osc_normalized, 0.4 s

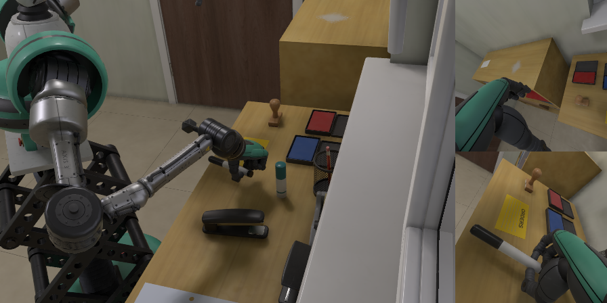R 394 -317 30, -2 2 -100, 89 45 -1, 4, tips 18 33 106, 18 60 107, 6 45 63, -10 43 56, -22 42 51. L 499 -15 375, 0 0 -100, -100 0 0, 96, tips 15 12 123, 21 -106 124, 4 -106 125, -13 -107 122, -28 -104 102. Camera 37 -1143 775, 29 75 -59, 90 -42 -9

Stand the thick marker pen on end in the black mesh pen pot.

[0.076, -0.036, 0.307, -0.235, -0.113, 0.075, 1.00, 0.000, 0.000, 0.000, 0.000, 0.000, 0.000, 0.000, 0.000, 0.000, 0.000, 0.000, 0.000, 0.000, 0.000, 0.000, 0.000, 0.000, 0.000, 0.000, 0.000, 0.000, -1.00, 0.000, 0.000, 0.000, 0.000, 0.000, 0.000, 0.000, 0.000, 0.000, 0.000, 0.000, 0.000, 0.000, 0.000, 0.000]
